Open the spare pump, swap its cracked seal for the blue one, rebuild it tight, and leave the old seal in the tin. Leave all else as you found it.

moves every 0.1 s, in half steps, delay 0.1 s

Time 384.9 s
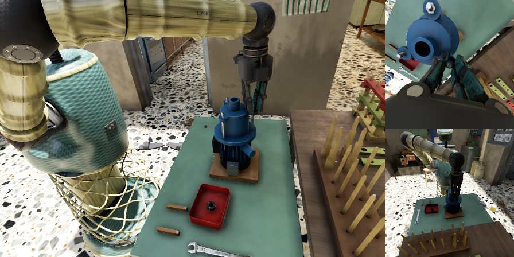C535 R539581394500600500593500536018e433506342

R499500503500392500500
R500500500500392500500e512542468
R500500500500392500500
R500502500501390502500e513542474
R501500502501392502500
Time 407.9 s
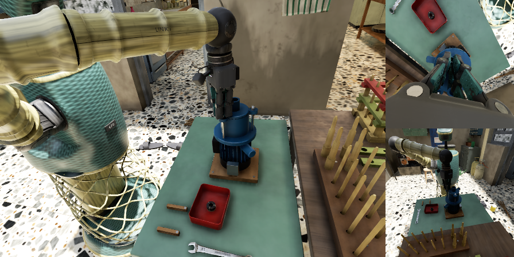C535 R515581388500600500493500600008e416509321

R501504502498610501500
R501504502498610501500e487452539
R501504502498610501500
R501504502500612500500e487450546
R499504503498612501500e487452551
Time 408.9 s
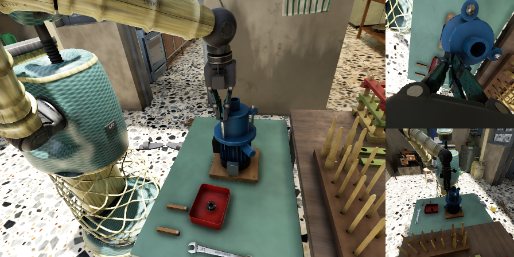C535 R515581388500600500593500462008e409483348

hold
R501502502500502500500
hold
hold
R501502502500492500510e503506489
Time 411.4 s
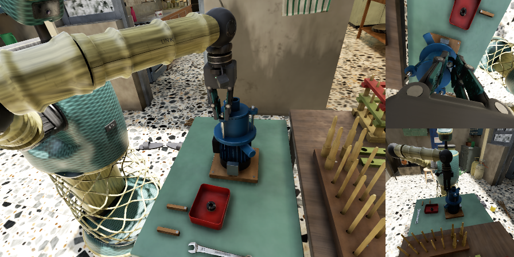C535 R515581388500600500401500512018e421525313

R499500503500392500500e515542487
R501500502500394500500
R500500500500396500500e513534490
R498500501500398500500
R500500500500398500500e511534491
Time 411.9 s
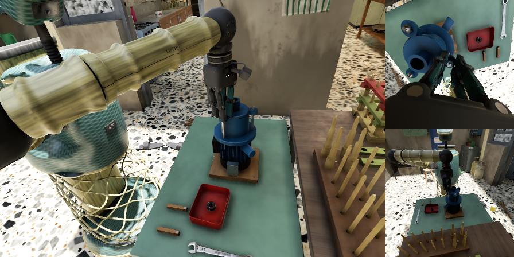C535 R515581388500600500436500423018e424534309

R500500500500396500500
R500500500500398500482e513532495
R500500500500422500500
R501502502500460500500
R501500502500502500500
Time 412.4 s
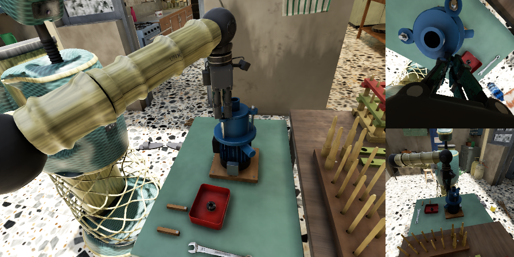C535 R515581388500600500506500400008e427541308

R501500502500538500500e499492503
R501500502500568500500
R501500502500592500500e492474507
R501500502500604500500
R501500502500606500500e491470509
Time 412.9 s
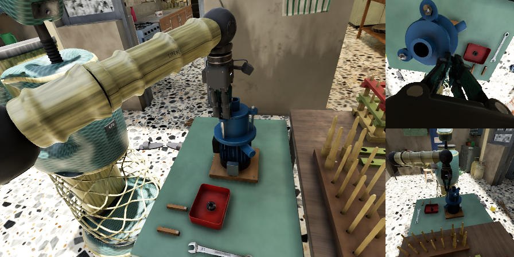C535 R515581388500600500443500418008e425535309

R501500502500606500500
R501500502500604500500e490468510
R501502502500606500500
R501502502500606500500e489466513
R501502502498604501500
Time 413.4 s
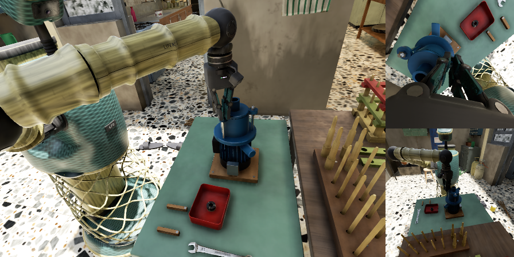C535 R515581388500600500400500503008e422526312

R501502502498606501500e490464515
R501502502498606501500
R501502502500606500500e488460520
R501502502498606501500e487462521
R501502502498608501500
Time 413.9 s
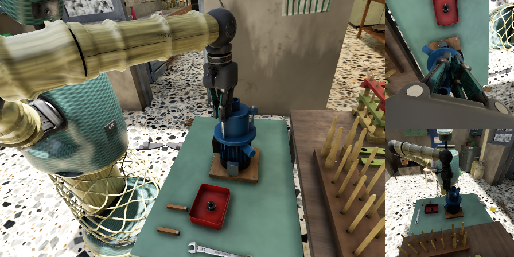C535 R515581388500600500448500585008e418515317

R499502503498610501500e485456527
R499502503498608501500
R501502502500612500500e486454533
R501502502500612500500e487454535
R501502502498610501500e487452539
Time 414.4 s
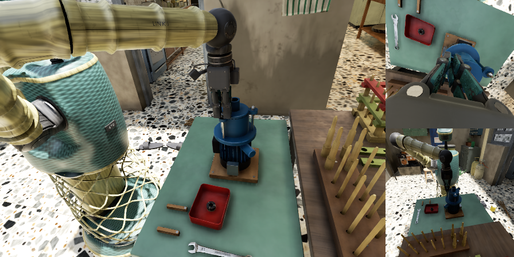C535 R515581388500600500548500588008e414503326

R501502502498610501500e488452544
R501502502498610501500
R501502502498610501500e486450553
R499502503498610501500
R499502503500610500500e487452562
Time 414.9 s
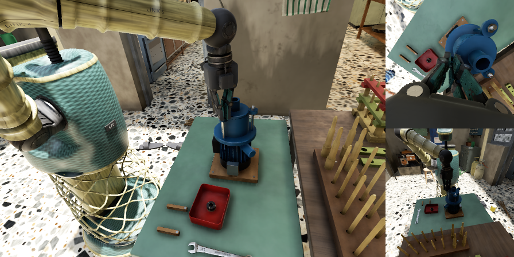C535 R515581388500600500600500503008e411489340

R499502503498600501500e489460559
R501502502498560501500
hold
hold
R500500500500500500500
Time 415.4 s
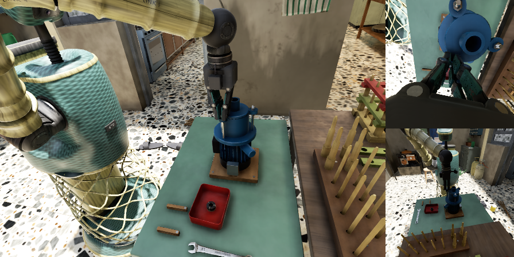C535 R515581388500600500590500456008e409483348

hold
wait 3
R501500502500492500510
R501502502500482500500
R501502502500466500500
R498500501500446500500e506524467
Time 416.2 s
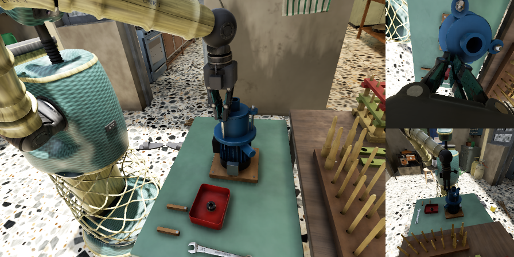C535 R515581388500600500594500465018e410485346

R498500501500422500500e508536449
R499500498500404500500e512546443
R500500500500394500500
R501500502500392500500e515550446
R501500502500392500500
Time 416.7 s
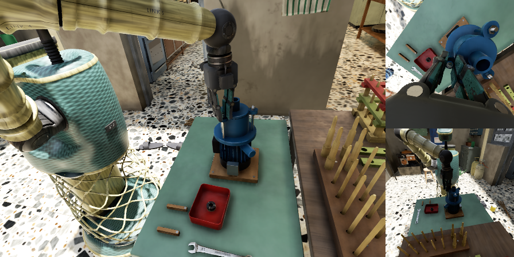C535 R515581388500600500589500546018e413496332

R500502500501392502500e516552454
R500500500501392502500
R500500500500392500500e514550460
R500500500502392499500
R500502500500392500500e515548469
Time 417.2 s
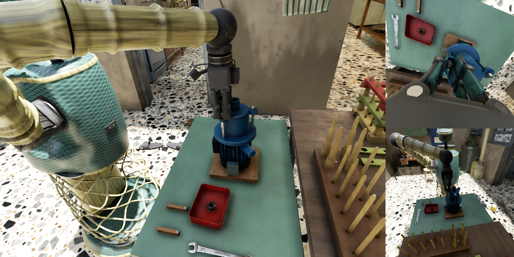C535 R515581388500600500508500600018e416509321

R500500500500392500500
R499500503500390500500e514544476
R499498503500392500500
R500500500500392500500e516544480
R500500500501392502500
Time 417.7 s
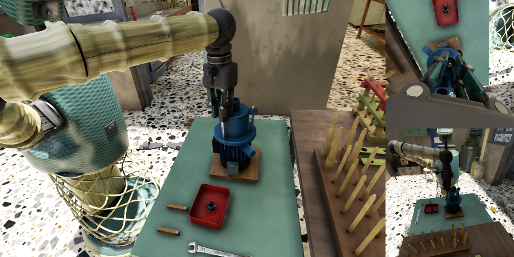C535 R515581388500600500419500558018e420521314

R500502500501392502500e514542483
R501500502500392500500
R501500502500392500500e513540486
R499498503500394500500
R500500500500396500500e512536489
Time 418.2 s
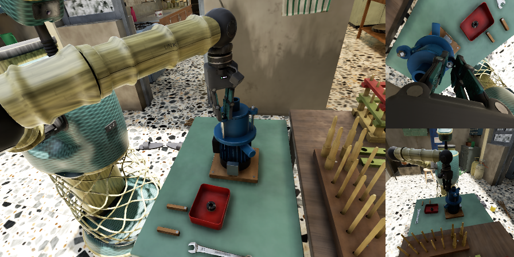C535 R515581388500600500407500462018e424531311

R500500500500396500500
R500500500501398502500e511534491
R500500500500398500500
R500500500500396500482e512534493
R499498503500422500500
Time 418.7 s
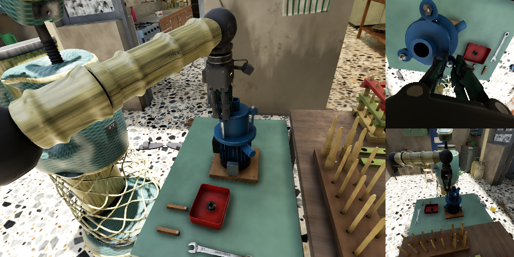C535 R515581388500600499479500402018e426540308

R501500502500460500500
R501502502500502500500
R500502500500536500500e496492500
R500502500500568500500
R500502500500592500500e491476505
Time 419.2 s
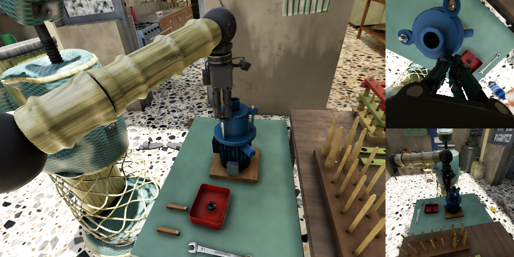C535 R515581388500600500487500401008e426539309

R499502503500604500500
R499502503500606500500e491470508
R499502503500604500500
R501502502500606500500e489468509
R499502503498606501500e490470510
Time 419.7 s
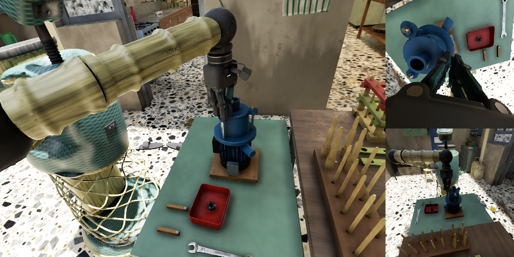C535 R515581388500600500411500455008e423530311

R501502502500604500500
R499502503500604500500e487464514
R499502503498606501500
R499502503498606501500e489462518
R499502503500604500500
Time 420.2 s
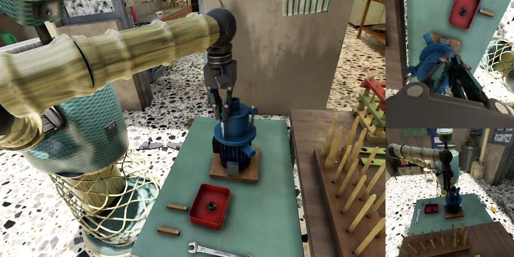C535 R515581388500600500414500551008e420520315

R501502502500604500500e488462520
R499502503498608501500e489460522
R499502503498610501500
R499502503500610500500e487454530
R499502503500610500500
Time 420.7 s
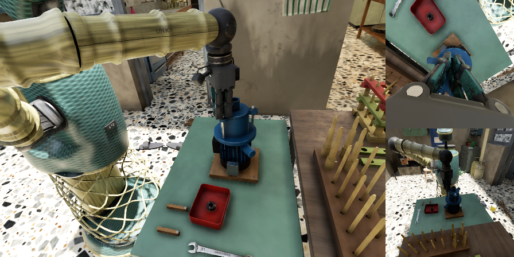C535 R515581388500600500497500600008e416508321

R501502502500612500500e487454535
R499502503498612501500
R501502502498610501500e488454544
R499502503498610501500
R499502503500610500500e487452551
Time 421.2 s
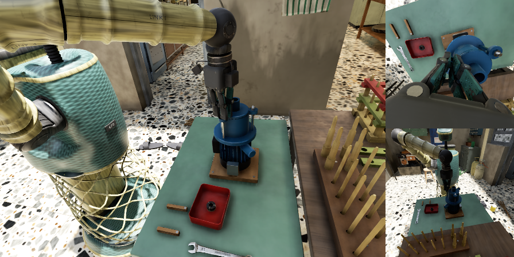C535 R515581388500600500585500552008e412495333

R499502503500610500500
R499502503498610501500e489452561
R501502502498600501500
R501502502498560501500
R501502502498520501500
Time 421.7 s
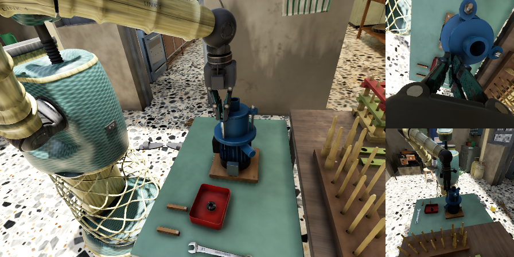C535 R515581388500600500592500460008e409484347

R500502500500502500500
hold
R501502502500496500510
R501502502500492500500
R501502502500482500500e503510485
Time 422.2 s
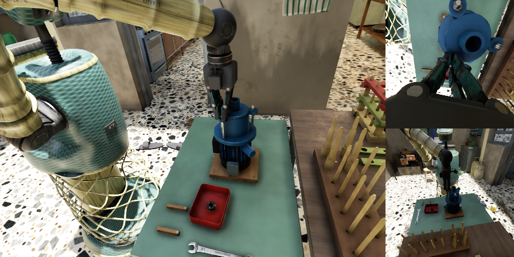C535 R515581388500600500591500458018e409484347

R498500501500464500500
R498500501500444500500e506526462
R500498500500418500500
R500500500500400500500e512546443
R500500500500394500500
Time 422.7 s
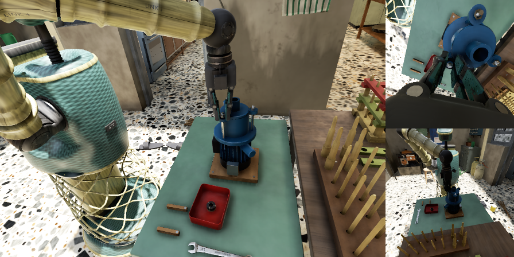C535 R515581388500600500600500509018e411492336

R500500500500392500500e515552446
R501500502501392502500
R500500500501392502500e516552454
R501500502502392499500
R500500500502392499500e513550463
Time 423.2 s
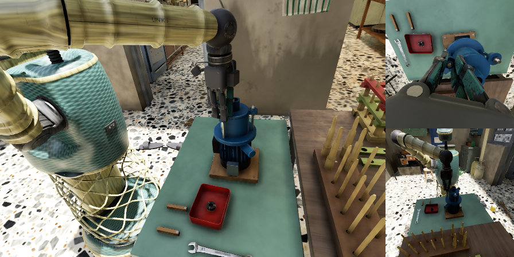C535 R515581388500600500545500589018e415505323

R498500501500392500500
R501502502500392500500e517546472
R501500502500392500500e517548472
R500500500500392500500
R500500500500392500500e513542479
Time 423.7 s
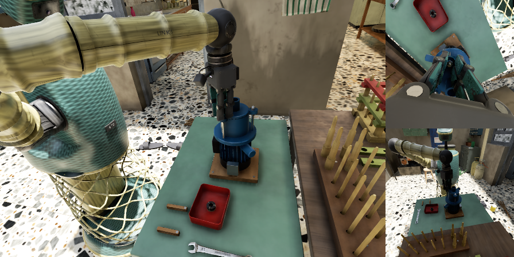C535 R515581388500600500447500585018e419517316

R498500501500392500500
R500502500500392500500e515544482
R501500502500392500500
R501500502500392500500e514538488
R498500501500392500500e514538488
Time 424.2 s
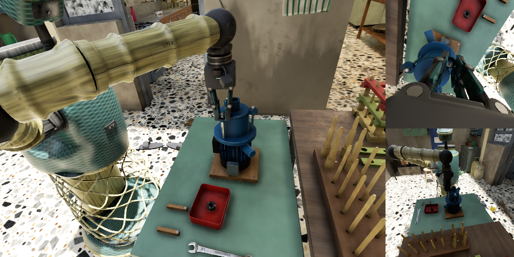C535 R515581388500600500400500500018e422528311

R500500500500394500500e514538488
R500500500500396500500
R501500502500396500500e512532493
R498500501500398500500e512536493
R500500500500398500500
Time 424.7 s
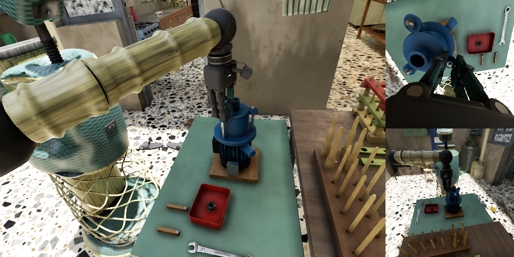C535 R515581388500600500446500416018e426538309

R500500500500400500482e511528496
R501498502500426500500
R500502500500462500500
R501500502500506500500
R501500502500540500500e499492503
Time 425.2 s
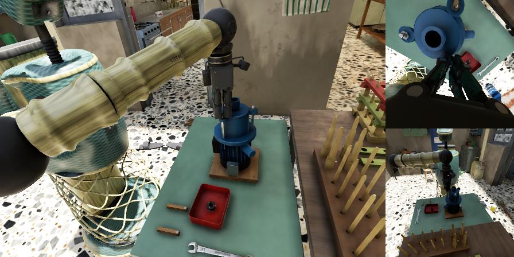C535 R515581388500600500505500400008e427541308

R501500502500570500500
R501500502500592500500e491476505
R501500502498604501500
R501502502498608501500e491470508
R499502503500608500500
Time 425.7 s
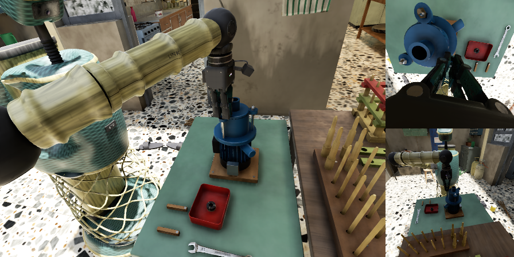C535 R515581388500600500435500424008e425535309

R499502503500608500500e489468509
R499502503498608501500
R499502503498608501500e489464513
R499502503498606501500
R499502503498606501500e490466515
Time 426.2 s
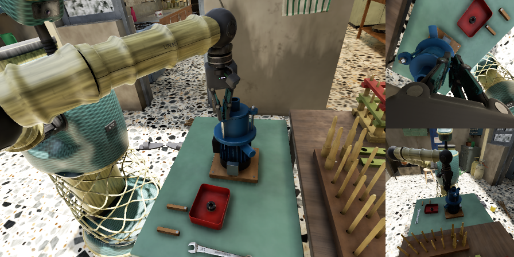C535 R515581388500600500401500516008e421525313

R499502503498608501500
R501502502500608500500e488460520
R499502503500608500500e488462520
R501502502498608501500
R501502502498606501500e488456527
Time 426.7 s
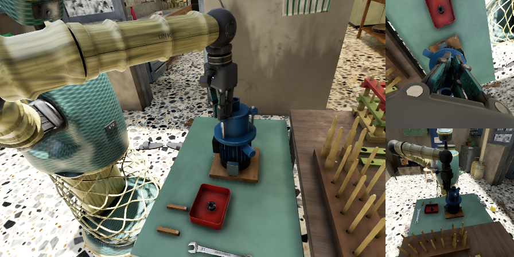C535 R515581388500600500462500592008e418513318

R499502503498606501500e489460525
R499502503500608500500
R499502503500608500500e487454535
R499502503498608501500e488456536
R501502502498608501500
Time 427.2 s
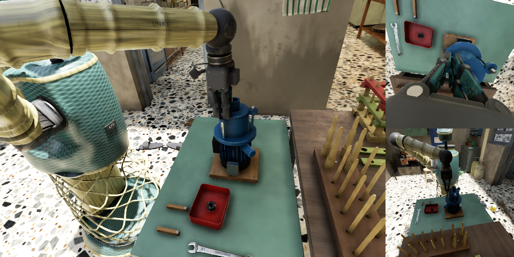C535 R515581388500600500558500582008e414502326

R499502503498608501500e487452546
R499502503498608501500
R499502503500608500500e487452555
R499502503498608501500e488454557
R499502503498608501500
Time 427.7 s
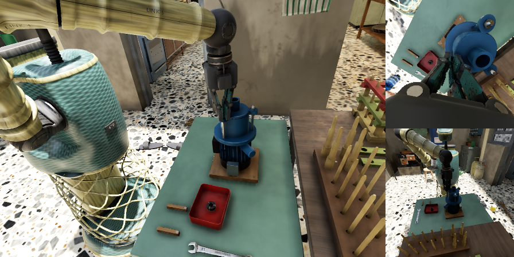C535 R515581388500600500600500493008e410489340

R501502502498604501500e491454569
R501502502498574501500
R501502502498532501500
hold
hold
